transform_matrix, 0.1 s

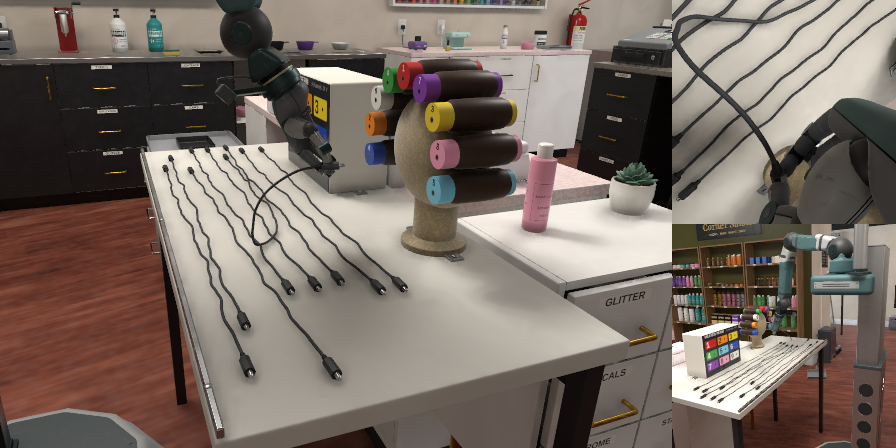R 551 -272 141, 38 -77 -50, 34 63 -70, 3, tips 17 33 107, 18 56 109, 7 46 62. Camera 254 -1036 370, 34 87 -36, 93 -36 2
matrix: -0.858 0.343 0.383 0.551 -0.095 0.626 -0.774 -0.272 -0.505 -0.700 -0.504 0.141; gripper: 0.003; thumb: 0.017 0.033 0.107; index: 0.018 0.056 0.109; middle: 0.007 0.046 0.062

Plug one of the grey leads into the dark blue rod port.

matrix: -0.861 0.207 0.465 0.564 -0.241 0.639 -0.730 -0.242 -0.448 -0.741 -0.500 0.140; gripper: 0.000; thumb: 0.017 0.043 0.100; index: 0.021 0.040 0.098
